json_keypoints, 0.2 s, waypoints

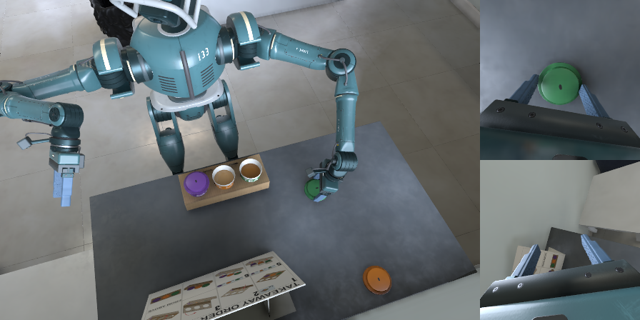R 432 -398 331, 73 -36 -58, -68 -47 -57, 80. L 491 356 25, -8 -19 -98, -91 41 0, 80. Base. Camera 873 -52 1080, -47 14 -87, 29 96 0
{"right": {"points": [343.6, -354.9, 400.4, 465.6, -374.0, 359.4, 397.8, -421.2, 302.4]}, "left": {"points": [501.2, 378.6, 142.8, 445.5, 376.6, 25.3, 536.9, 335.7, 25.3]}, "base": [0.0, 0.0, 0.000]}

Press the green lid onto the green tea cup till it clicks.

{"right": {"points": [343.6, -354.9, 400.5, 465.6, -374.0, 359.5, 397.8, -421.2, 302.5]}, "left": {"points": [500.9, 378.7, 143.0, 446.0, 376.3, 25.5, 535.8, 336.1, 25.6]}, "base": [0.0, -0.1, 0.000]}
